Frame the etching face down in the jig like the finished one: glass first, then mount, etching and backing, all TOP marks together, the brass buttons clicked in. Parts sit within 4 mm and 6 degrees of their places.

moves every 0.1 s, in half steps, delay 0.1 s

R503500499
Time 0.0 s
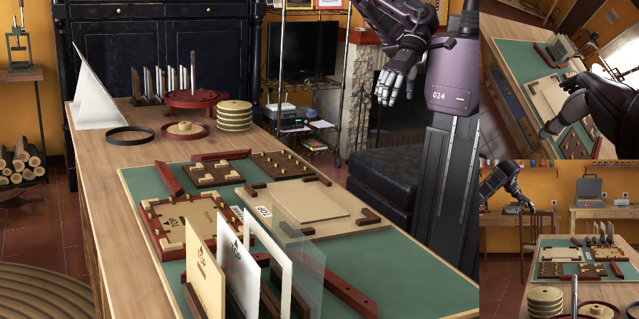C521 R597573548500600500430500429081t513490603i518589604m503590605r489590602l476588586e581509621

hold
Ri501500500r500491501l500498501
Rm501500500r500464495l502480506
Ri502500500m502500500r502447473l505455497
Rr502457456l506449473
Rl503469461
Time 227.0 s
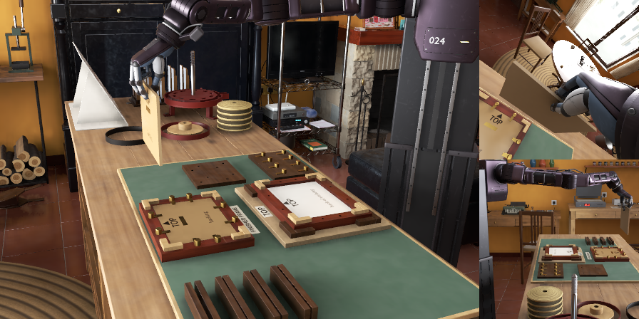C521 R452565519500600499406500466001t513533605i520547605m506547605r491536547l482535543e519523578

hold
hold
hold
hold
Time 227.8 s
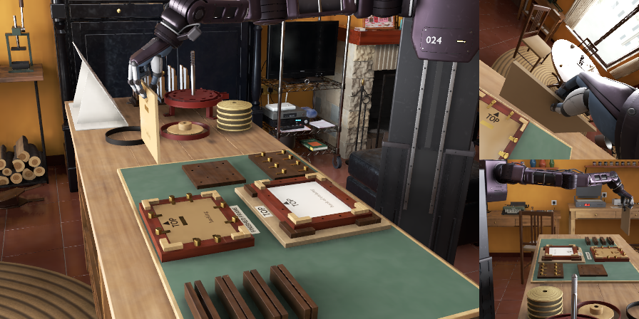C521 R451565520500600499406500466001t513533605i520547605m506547605r491536547l482535543e519523579

R530504494500488500500
R557512489500472500500
R588518485500450500500
R606522483500436500500
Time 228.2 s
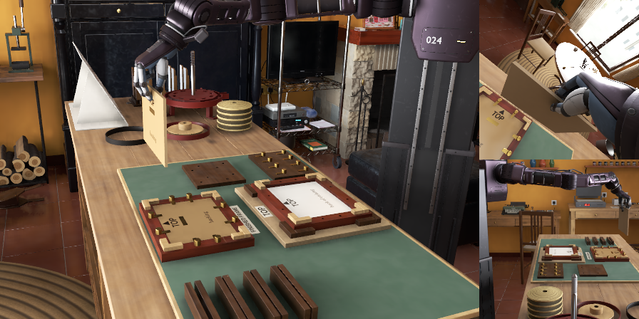C521 R458567518500600500411500455001t513533605i520547605m506547605r491536547l482535543e518524586

R617526482500424500500
R616526484500418500500t502516494i499494498
R610526489500416500500
R607526492500414500500
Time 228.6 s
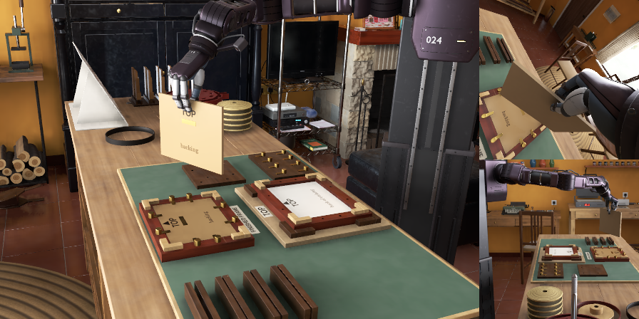C521 R480572514499600500445500416001t513533605i520547605m506547605r491536547l482535543e518524597

R602524494501414498500
R599522497501414498500
R597522501499416497500
R598524505498416499500
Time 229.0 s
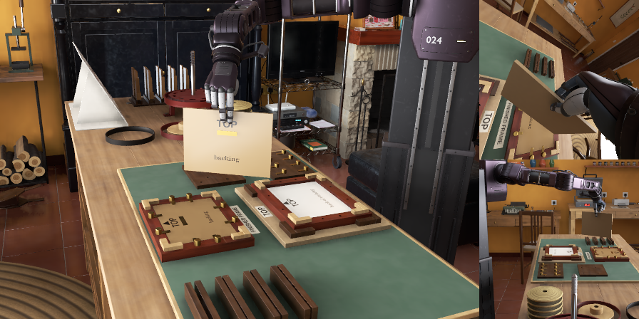C521 R499578514499600500500500400001t513533605i520547605m506547605r491536547l482535543e518525599

R597524514500414500500
R596524517500414500500e500510487
R595524526501414498500e500506487
R594524534501416498500e500508487
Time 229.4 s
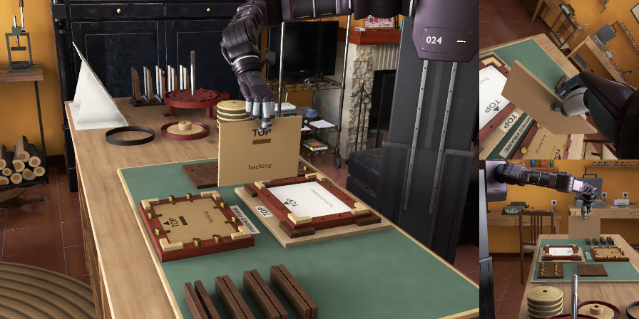C521 R520583517499600500560500420001t513533605i520547605m506547605r491536547l482535543e518526598

R593526542500418500500e501514490
R589526547500422500500
R580522548501430498500
R571518545503440499500
